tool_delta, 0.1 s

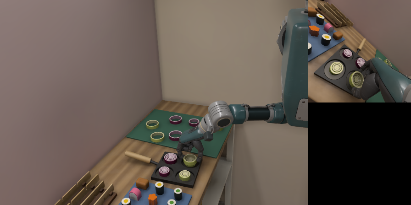R 79 624 788, -1 100 2, -92 -2 38, 31, tips 15 14 124, 15 77 125, 7 43 73, -10 40 65, -21 39 59. Base. Camera 660, -4 43 90, 100 9 0

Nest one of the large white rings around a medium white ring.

R501500507500500500498t500501500i500499500m500500501r500500500l500500500 B500500500
